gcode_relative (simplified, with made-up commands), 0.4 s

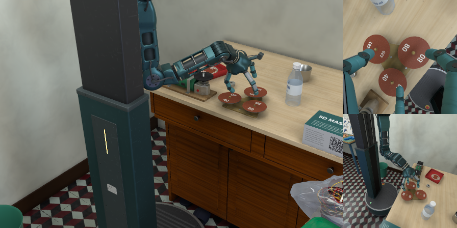R 415 -227 121, 33 -22 -92, -94 -3 -33, 109, tips 0 -63 152, 54 31 152, -54 31 153. Base. Camera -1111 -1014 1014, 68 52 -51, 59 -80 -3

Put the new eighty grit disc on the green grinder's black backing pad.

G91 G1 X-13.3 Y-20.5 Z-3.7 A-0.4 B0.2 C-2.0 S109.7
